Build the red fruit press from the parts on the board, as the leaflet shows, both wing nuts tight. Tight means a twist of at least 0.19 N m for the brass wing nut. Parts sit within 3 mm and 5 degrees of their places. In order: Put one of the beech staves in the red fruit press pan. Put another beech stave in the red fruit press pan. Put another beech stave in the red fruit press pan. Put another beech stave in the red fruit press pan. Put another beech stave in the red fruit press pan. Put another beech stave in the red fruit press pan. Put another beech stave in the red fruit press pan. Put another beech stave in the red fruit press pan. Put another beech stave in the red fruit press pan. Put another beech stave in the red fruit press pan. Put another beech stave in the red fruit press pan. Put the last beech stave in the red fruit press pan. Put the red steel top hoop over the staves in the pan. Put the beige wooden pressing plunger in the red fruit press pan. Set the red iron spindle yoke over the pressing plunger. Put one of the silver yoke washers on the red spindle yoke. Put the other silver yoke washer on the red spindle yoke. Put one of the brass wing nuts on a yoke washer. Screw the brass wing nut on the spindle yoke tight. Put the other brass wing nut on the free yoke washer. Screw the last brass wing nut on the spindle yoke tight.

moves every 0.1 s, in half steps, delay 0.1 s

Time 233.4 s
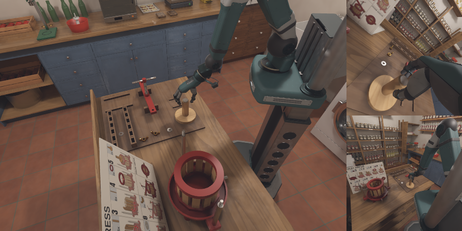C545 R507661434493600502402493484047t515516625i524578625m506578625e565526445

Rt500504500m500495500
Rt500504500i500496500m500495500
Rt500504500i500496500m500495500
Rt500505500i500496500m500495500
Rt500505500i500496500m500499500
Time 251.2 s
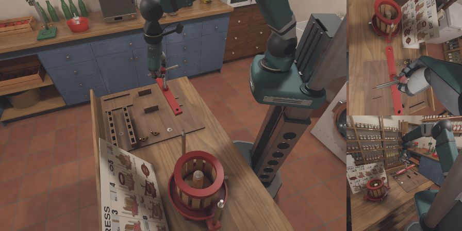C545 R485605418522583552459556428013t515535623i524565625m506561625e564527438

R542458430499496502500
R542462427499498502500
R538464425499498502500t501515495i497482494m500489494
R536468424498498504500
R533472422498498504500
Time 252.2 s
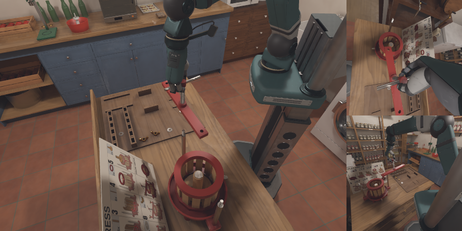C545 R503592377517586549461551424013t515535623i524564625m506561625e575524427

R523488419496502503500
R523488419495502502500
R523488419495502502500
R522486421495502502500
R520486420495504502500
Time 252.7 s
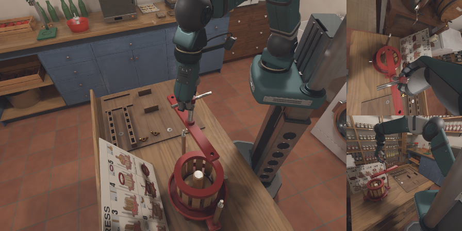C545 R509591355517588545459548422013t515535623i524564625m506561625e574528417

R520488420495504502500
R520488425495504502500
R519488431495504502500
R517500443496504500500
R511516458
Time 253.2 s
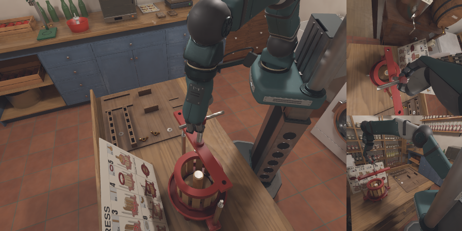C545 R514590334518590541456544422013t515535623i524564625m506561625e572536406

R504524480497502501500
R503524495t502515495i497482493
R504512502
hold
hold
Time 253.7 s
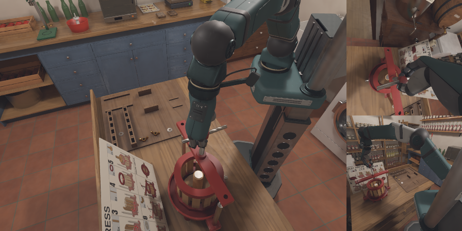C545 R515597330518590540455543422013t515535623i525564625m506561625e572539403

hold
R501490503
hold
R500490504
hold
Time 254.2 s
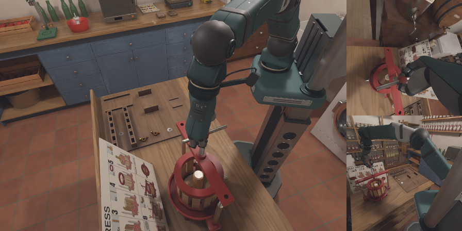C545 R515597330518590539455543422013t515534623i525564625m506561625e572539403

hold
R501490503
hold
hold
hold
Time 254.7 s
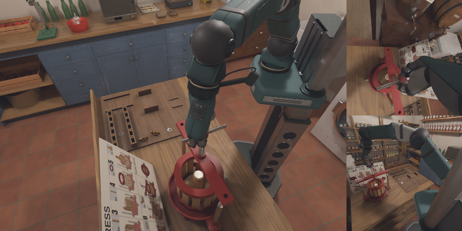C545 R514597331518590540455543422013t515534623i525564625m506561625e572539403

hold
hold
hold
Rt503515495i496482493m500489494
R502492501499502502500
R502496501497506501500
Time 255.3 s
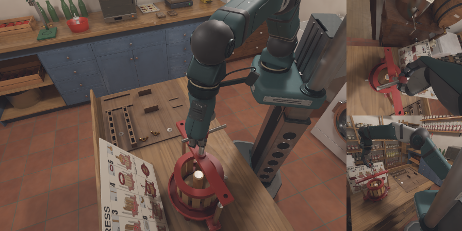C545 R514597331518590539455543422013t515534623i524564625m506561624e572539403

R502500501498506499500
R501500503500504500500
R499500502500504500500
R501500503
R500500504
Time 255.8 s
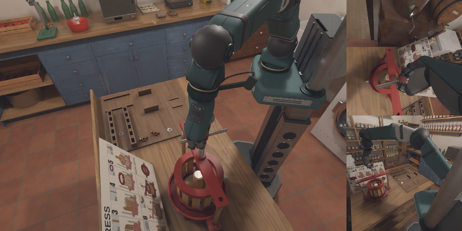C545 R514600330520590538451543424013t516534623i524564625m506561624e572539403

R500498504
R500498504t500515495
R500498504
hold
hold
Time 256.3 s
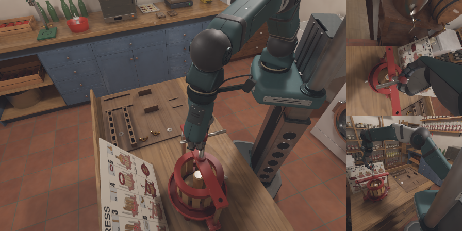C545 R514601331520590538451543424013t516534624i524564625m507560624e572538404

R498492504501492503500
R498492504501488503500
R498494504502490501500
R498496504502494501500
R501498503
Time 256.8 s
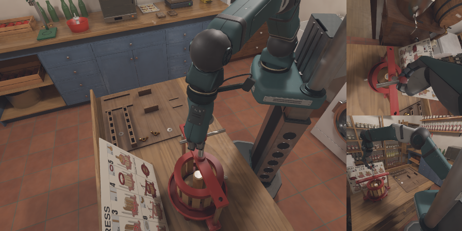C545 R514601331517590540456543421013t516534624i524563625m507560624e572538404

R501502503
R501502503500500500500
hold
R500500504
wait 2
R498496504
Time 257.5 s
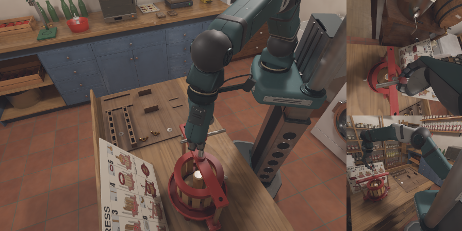C545 R514602331516591539456542421013t516532624i523562624m507559624e572538404

R498494504
R499492502502496501500
R500492500502492501500
R500494500502492501500
R500496500
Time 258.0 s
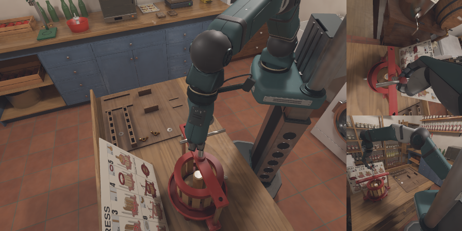C545 R514602331515590540459543420013t516532624i523562624m507559624e572539403

R501498503
R501502503t500518494i498484494m499492496
hold
hold
R499498502
R499494502
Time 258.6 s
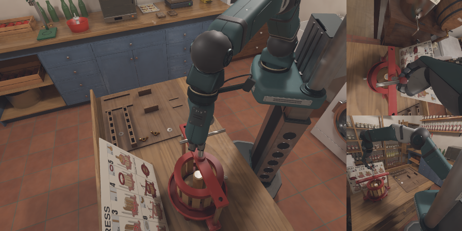C545 R514602331514590540459542419013t515532624i524562624m506558623e572539403

R500492500502496501500
R500492500502492501500
R501494498502492501500
R503496499
R502500501
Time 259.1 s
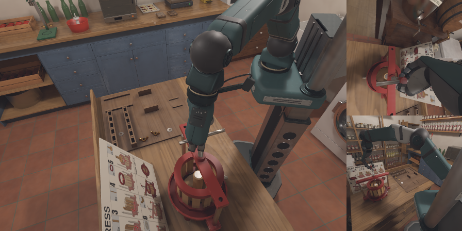C545 R513602331512590542462543418013t515532624i524562624m506559624e571539403

R501502503
hold
hold
R499498502
R499494502
R499492502502496501500
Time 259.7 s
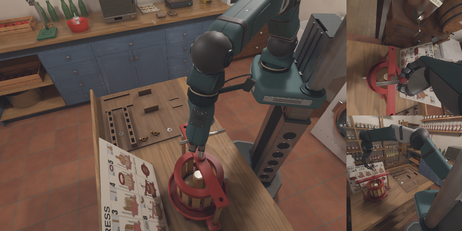C545 R513602331511590541462543418013t514532624i524561624m506558623e572539403

R500492500502492501500
R500494500502492501500
R499496502
R501500503
R501502503
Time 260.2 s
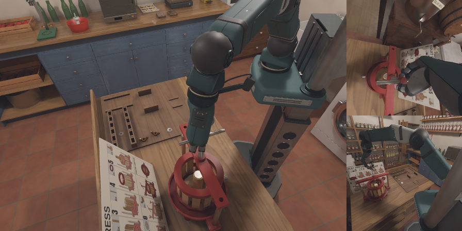C545 R513602330509590542465543416013t515532624i524561624m506558623e571539403

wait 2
R499498502
R499494502
R499492502503496499500
R499492502502492501500
R499494502502492501500
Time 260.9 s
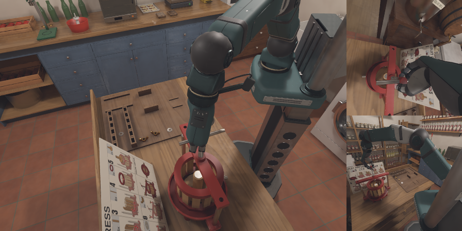C545 R513602330509590543466543416013t515532624i524561624m506558623e571540402

R499496502
R499500502
R501502503
hold
hold
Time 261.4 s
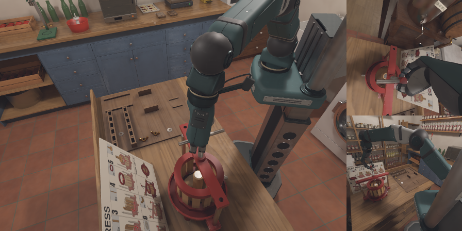C545 R513602330507590543469543415012t515532624i524561624m506557623e571540402

R499502502t501519493m501495497
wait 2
R499498502
R499494502
R499492502502496501500
R499492502502492501500
R499494502502492501500
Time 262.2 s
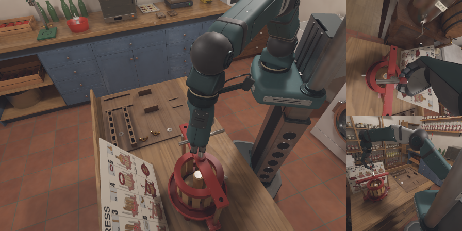C545 R513602330506590543469543415013t515532624i524561624m507558623e571540402

R499498502
R499500502
R501502503
hold
R499502502
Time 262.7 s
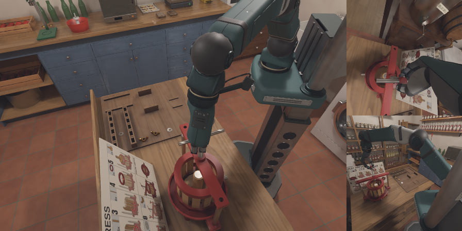C545 R512602330504590544472543414013t516532624i524561624m507558623e571540402

hold
R499502502
Ri497485494m499496498
R499498502
R499496502
R499494502502496501500
R499494502502492501500
R499496502502492501500
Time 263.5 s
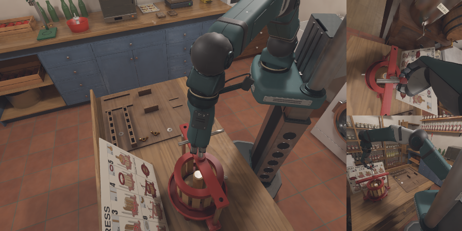C545 R512602330504590544473543414013t515532624i523561624m506558623e571540402

R499498502
R499500502
R499504502
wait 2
R500500504
R500496504
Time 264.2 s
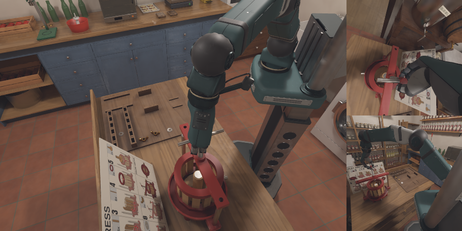C545 R512602330502590544475543413013t515531624i523561624m506558623e571540402

R498494504503496499500
R496492503502494501500
R497494501502494501500
R499498502502494501500t499520493m500495497
R499500502
